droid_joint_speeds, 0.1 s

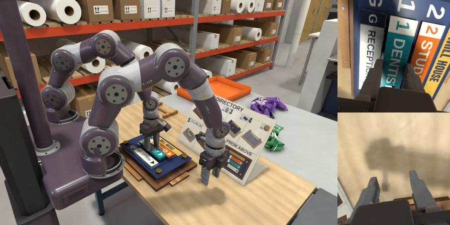R joints 28 22 34 96 0 29 62, 387 -366 102, 0 0 -100, -100 0 0, 52. L joints -42 24 32 95 0 28 131, 342 -62 94, 0 0 -100, 100 0 0, 37. Torso joints 732. Base. Camera -157 -745 714, 58 67 -47, 76 -65 2

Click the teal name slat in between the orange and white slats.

[0.00, -0.01, 0.00, 0.01, 0.00, -0.01, 0.00, 0.45, 0.00, 0.12, 0.05, -0.07, -0.01, -0.09, 0.04, 1.00, 0.000, 0.000, 0.000, 0.00]
